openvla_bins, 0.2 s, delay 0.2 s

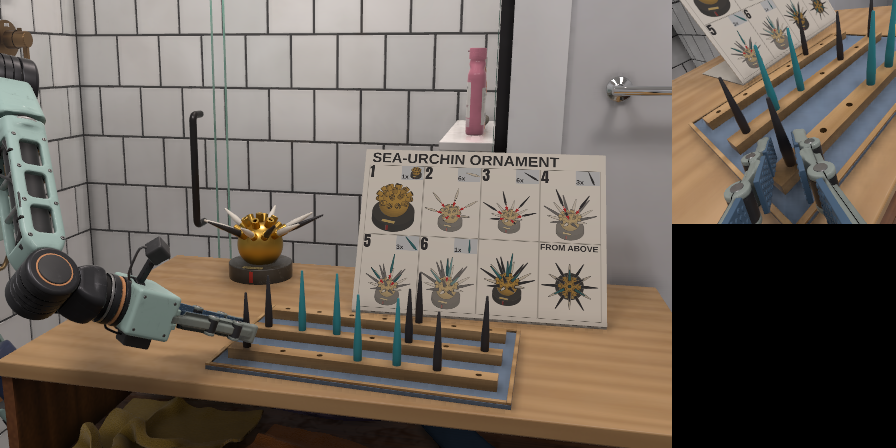R -141 148 1026, 74 28 61, 59 18 -79, 20. Base. Camera 425, 0 -98 -22

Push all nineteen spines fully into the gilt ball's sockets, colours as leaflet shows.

128 128 128 128 128 128 37 128 128 128
